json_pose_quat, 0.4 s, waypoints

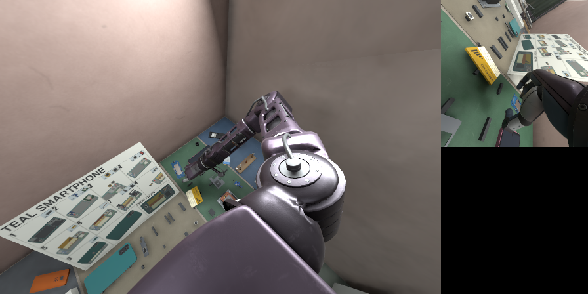R 388 -141 45, 33 2 -94, 17 98 8, 30, tips 13 10 91, 13 68 91, 6 37 62, -8 34 55, -18 33 50. Base. Camera 101 -52 709, 40 -38 -84, -69 -72 0
{"arm": {"position": [0.388, -0.141, 0.045], "rotation": [0.165, 0.088, 0.982, 0.025], "gripper": 0.030, "thumb": [0.013, 0.010, 0.091], "index": [0.013, 0.068, 0.091], "middle": [0.006, 0.037, 0.062], "ring": [-0.008, 0.034, 0.055], "little": [-0.018, 0.033, 0.050]}, "base": [0.000, 0.000, 0.000]}

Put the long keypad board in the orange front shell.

{"arm": {"position": [0.493, -0.116, 0.028], "rotation": [0.001, 0.121, 0.993, 0.002], "thumb": [0.012, 0.011, 0.091], "index": [0.012, 0.068, 0.091]}}
